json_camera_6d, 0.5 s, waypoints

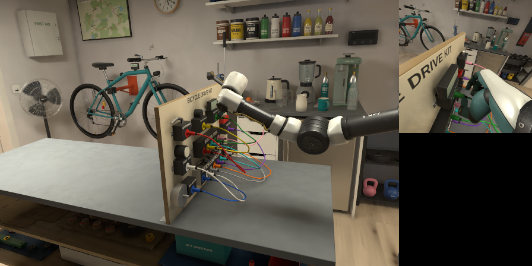R 93 -74 1176, -33 74 58, 46 -42 79, 10, tips 17 29 106, 18 65 107, 6 43 73, -10 40 63, -21 39 58. Base. Camera 560, -5 -96 -29
{"arm": {"position": [0.093, -0.074, 1.176], "rotation": [-0.826, -0.527, 0.200, 0.456, -0.416, 0.787], "gripper": 0.010, "thumb": [0.017, 0.029, 0.106], "index": [0.018, 0.065, 0.107], "middle": [0.006, 0.043, 0.073], "ring": [-0.010, 0.040, 0.063], "little": [-0.021, 0.039, 0.058]}, "base": [0.000, 0.000, 0.000]}

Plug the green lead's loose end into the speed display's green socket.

{"arm": {"position": [0.121, -0.081, 1.085], "rotation": [-0.759, -0.649, 0.058, 0.460, -0.470, 0.753], "gripper": 0.012, "thumb": [0.018, 0.028, 0.106], "index": [0.018, 0.066, 0.107], "middle": [0.006, 0.043, 0.073], "ring": [-0.010, 0.040, 0.066], "little": [-0.021, 0.039, 0.059]}, "base": [0.000, 0.000, 0.001]}
